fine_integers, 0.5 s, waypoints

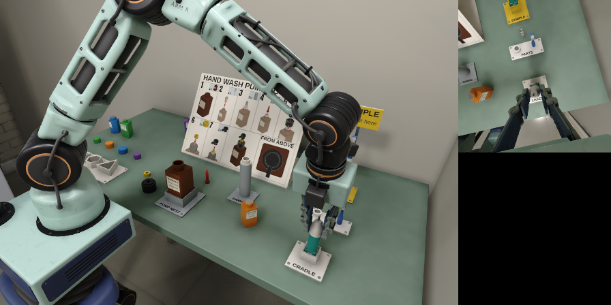R 282 -470 110, 25 1 -97, 2 -100 0, 26. Base. Camera -203 -555 563, 73 46 -51, 54 -84 0
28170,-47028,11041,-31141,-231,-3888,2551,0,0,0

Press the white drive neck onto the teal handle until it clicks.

28171,-46945,11719,-31138,-238,-3811,0,-2,7,0
